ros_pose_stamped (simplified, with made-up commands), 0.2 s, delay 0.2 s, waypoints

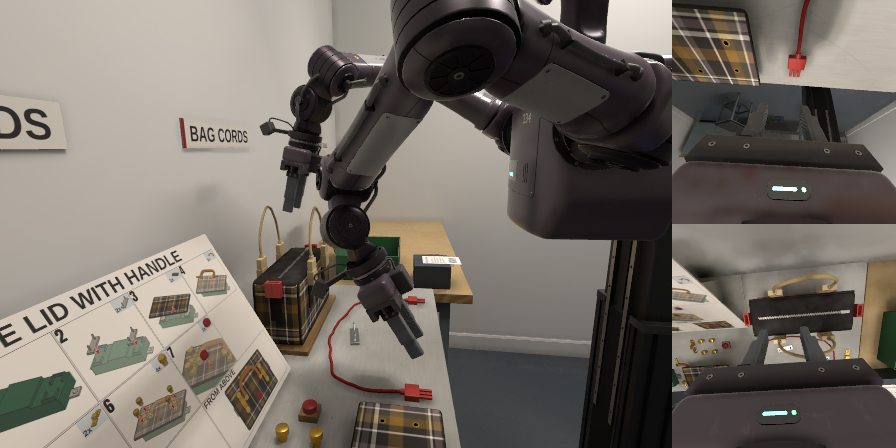R 588 7 296, 24 1 -97, 1 -100 -1, 46. L 332 212 114, -52 2 -86, -2 -100 -1, 46. Base. Camera 344 735 410, 20 -96 -21, -98 -20 -3
right_pose: {position: {x: 0.5880, y: 0.0072, z: 0.2964}, orientation: {x: -0.992, y: -0.002, z: -0.122, w: 0.004}}
right_gripper: {position: 0.0458}
left_pose: {position: {x: 0.3322, y: 0.2122, z: 0.1141}, orientation: {x: -0.963, y: 0.011, z: 0.269, w: 0.006}}
left_gripper: {position: 0.0459}
base: {forward: 0.0000, left: 0.0000, turn_left: 0.000}

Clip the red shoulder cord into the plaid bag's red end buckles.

right_pose: {position: {x: 0.5174, y: -0.0477, z: 0.3064}, orientation: {x: -1.000, y: 0.001, z: -0.020, w: 0.004}}
left_pose: {position: {x: 0.3353, y: 0.1965, z: 0.0701}, orientation: {x: -0.948, y: 0.011, z: 0.318, w: 0.005}}
base: {forward: -0.0006, left: 0.0001, turn_left: 0.000}
